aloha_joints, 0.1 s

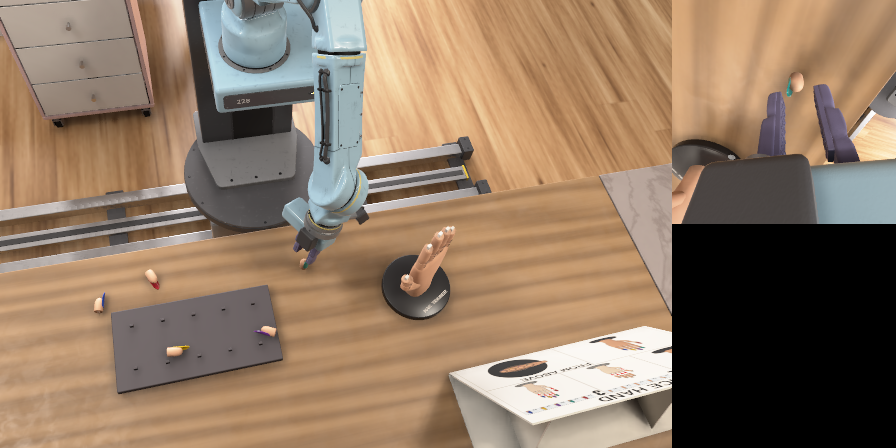R joints -14 45 -14 97 -17 37 61, 630 5 60, 14 -22 -96, -86 -51 -1, 24. Torso joints 497. Base. Camera 1141 -174 1129, -46 20 -87, 23 97 10
[-0.251, 0.785, -0.243, 1.689, -0.293, 0.647, 1.064, 0.34, 0.497, 0.000, 0.000, 0.000]

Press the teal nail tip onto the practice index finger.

[-0.252, 0.785, -0.243, 1.689, -0.293, 0.649, 1.064, 0.34, 0.497, 0.000, 0.000, 0.000]
